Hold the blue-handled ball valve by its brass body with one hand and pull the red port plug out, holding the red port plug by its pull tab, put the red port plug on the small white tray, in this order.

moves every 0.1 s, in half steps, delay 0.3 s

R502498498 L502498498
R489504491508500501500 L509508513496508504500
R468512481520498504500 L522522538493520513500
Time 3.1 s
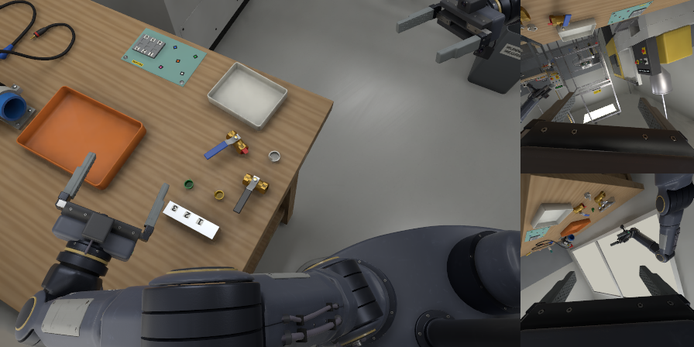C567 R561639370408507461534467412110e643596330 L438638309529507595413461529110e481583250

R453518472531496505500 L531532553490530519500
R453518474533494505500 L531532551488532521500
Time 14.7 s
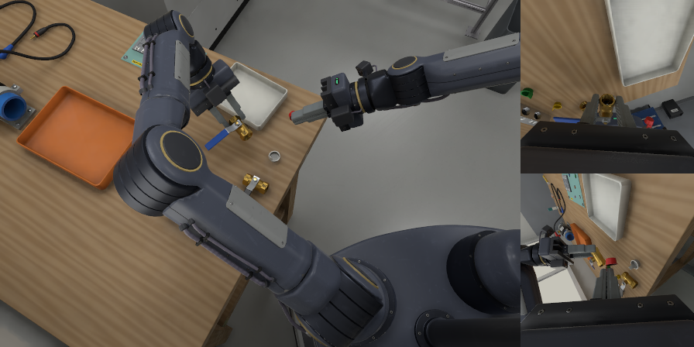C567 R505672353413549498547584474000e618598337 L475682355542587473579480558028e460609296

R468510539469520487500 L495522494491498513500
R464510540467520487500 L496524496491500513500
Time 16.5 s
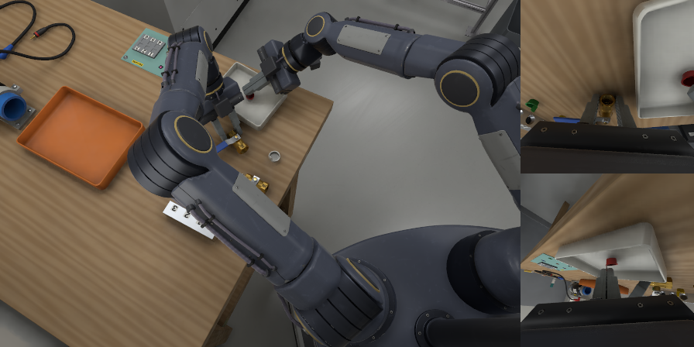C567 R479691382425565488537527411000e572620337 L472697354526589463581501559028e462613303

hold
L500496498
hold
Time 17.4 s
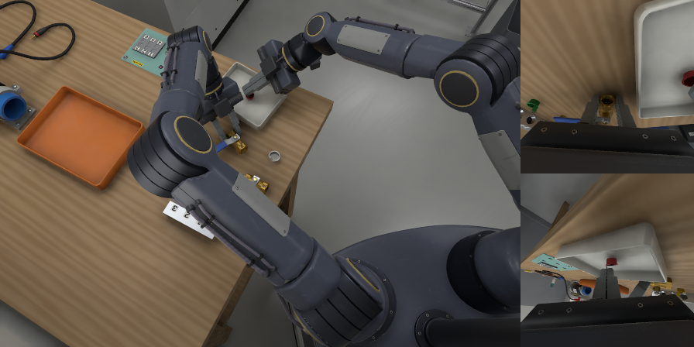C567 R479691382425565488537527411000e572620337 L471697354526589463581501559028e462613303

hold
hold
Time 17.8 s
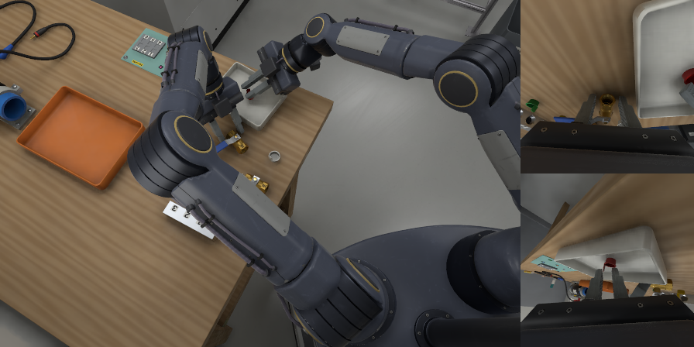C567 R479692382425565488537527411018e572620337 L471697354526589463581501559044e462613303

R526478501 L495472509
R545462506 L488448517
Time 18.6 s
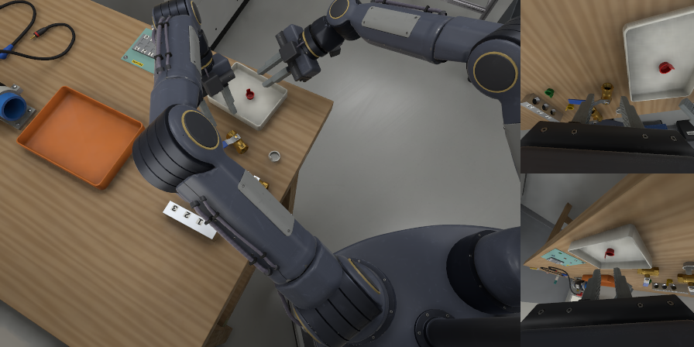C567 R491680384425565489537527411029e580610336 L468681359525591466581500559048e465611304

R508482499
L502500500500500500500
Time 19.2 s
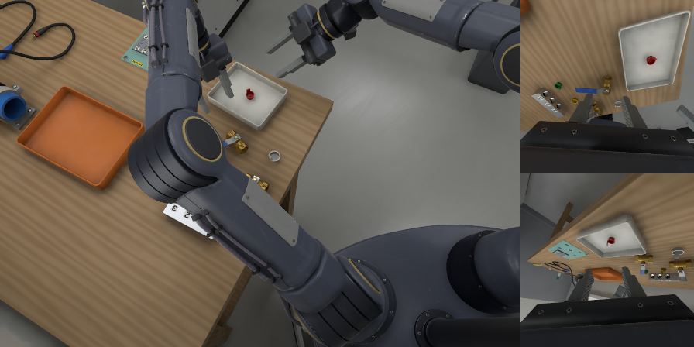C567 R496669385425565488537527411050e585604333 L467669360520595475581499559050e467603298

hold
hold
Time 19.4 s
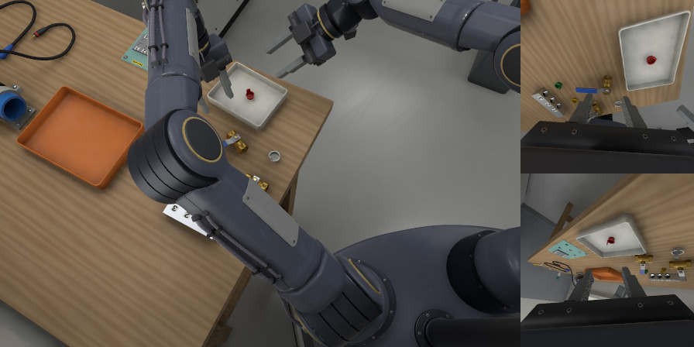C567 R496669385425565488537527411050e585604333 L467669360520595475581499559050e467603297

hold
hold
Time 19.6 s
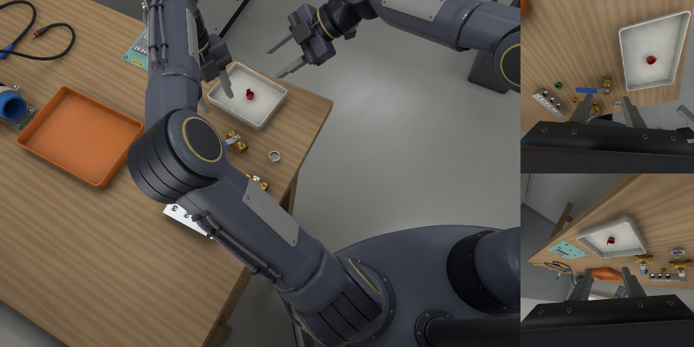C567 R496669385425565488537527411050e585604333 L467669360520595475581499559050e467603297

hold
hold
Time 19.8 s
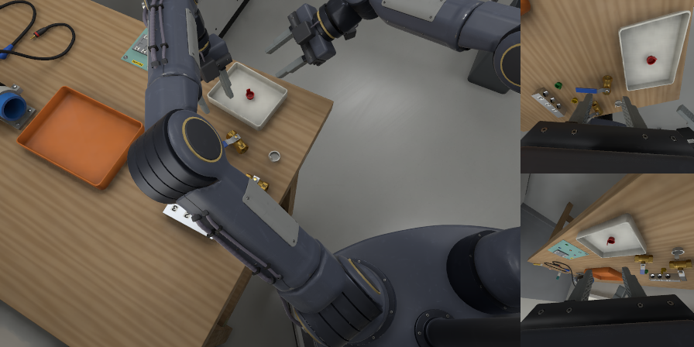C567 R496669385425565488537527411050e585604333 L467669360520595475581499559050e467603297

hold
hold
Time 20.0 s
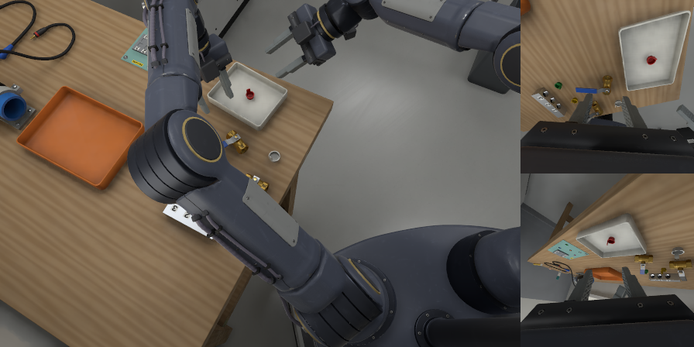C567 R496669385425565488537527411050e585604333 L467669360520595475581499559050e467603297

done
